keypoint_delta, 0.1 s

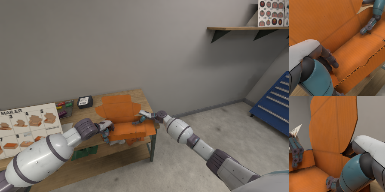R -100 674 544, -79 57 -24, -58 -53 62, 28, tips 33 40 151, 30 89 155, 6 86 155. L -252 649 395, 4 100 -4, -7 -4 -100, 74, tips 21 -11 154, 29 -106 155, 6 -107 155. Base. Head -15 37. Camera 1534, 0 60 80, 100 0 0

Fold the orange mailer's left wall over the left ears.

R499509499507507495495496505t488490502i500497500m500499500 L498505505498498481502502514t500508499i500493499m500491500
